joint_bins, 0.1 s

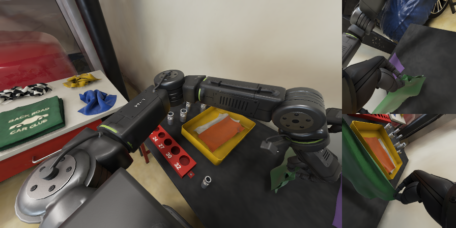R joints 96 50 -87 83 106 -58 -51, 621 -213 198, 33 -9 -94, 26 96 0, 0, tips 13 35 104, 14 48 105, 6 38 54, -8 36 49, -18 34 44. L joints 93 11 -81 102 91 -59 -17, 405 -153 197, 25 -6 -97, 26 97 0, 0, tips 11 -31 104, 14 -44 104, 6 -38 53, -9 -36 47, -18 -35 42. Torso joints 594. Base. Head 36 44. Camera 121 47 519, 58 43 -69, 59 -81 0

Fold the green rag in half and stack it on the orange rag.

128 128 128 128 128 128 128 0 128 128 128 128 128 128 128 128 128 128 128 128 128 128 128 128 128 128 128 128 128 128 1 128 128 128 128 128 128 128 128 128 128 128 128 128 128 128 128 129 129 128 128 128
